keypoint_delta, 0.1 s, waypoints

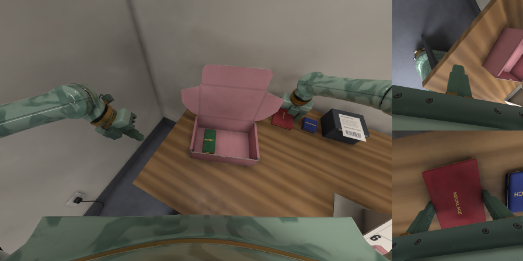R 411 544 433, 6 99 13, 91 0 -40, 88. L -200 449 261, 43 90 3, 90 -43 6, 0. Base. Head 0 57. Camera 1360, 0 84 54, 100 0 0

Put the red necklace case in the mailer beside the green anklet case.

R501480501509500494487500502 L500499499500501501500501501 B500500501 E501500
